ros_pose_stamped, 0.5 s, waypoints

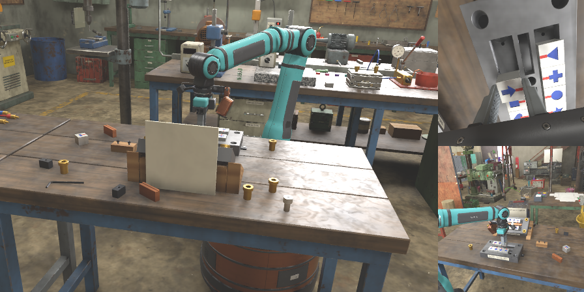R 432 -173 74, 0 0 -100, -98 -21 0, 35. Base. Camera 1651 324 524, -88 -31 -36, -35 94 5
pose: {position: {x: 0.4319, y: -0.1726, z: 0.0739}, orientation: {x: -0.777, y: 0.630, z: -0.001, w: 0.001}}
gripper: {position: 0.0352}
base: {forward: 0.0000, left: 0.0000, turn_left: 0.000}

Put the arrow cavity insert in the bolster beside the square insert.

pose: {position: {x: 0.4315, y: -0.1712, z: 0.0559}, orientation: {x: -0.777, y: 0.630, z: -0.001, w: 0.002}}
gripper: {position: 0.0252}
